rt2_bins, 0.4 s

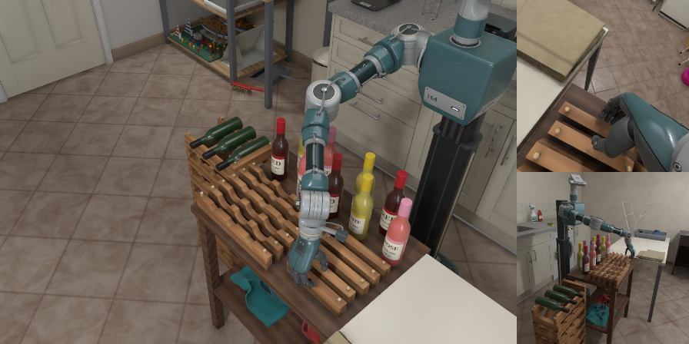R 643 68 81, -39 19 -90, 92 2 -39, 36, tips 15 22 124, 21 73 125, 4 72 125, -12 73 122, -28 75 109. Base. Camera 1253 563 1146, -47 -57 -67, -77 64 -1

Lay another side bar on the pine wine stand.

0 129 128 125 128 128 128 160 128 128 128 128 128 128 128 128 128 128 128 128 128 128 128 128 128 128
